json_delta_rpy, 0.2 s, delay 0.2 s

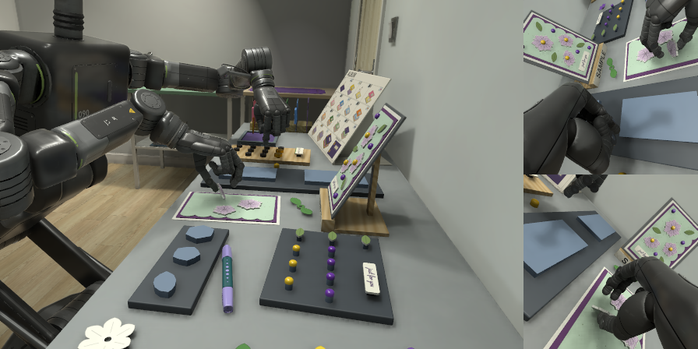R 472 -62 38, 28 10 -96, 87 41 29, 25, tips 15 27 124, 24 67 125, 7 67 125, -10 40 66, -21 39 59. L 514 127 93, 0 0 -100, -66 75 0, 0, tips 21 -44 80, 17 -48 124, 7 -44 74, -10 -40 66, -22 -39 60. Base. Camera 763 -785 325, -26 91 -32, 96 28 3

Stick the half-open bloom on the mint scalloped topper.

{}
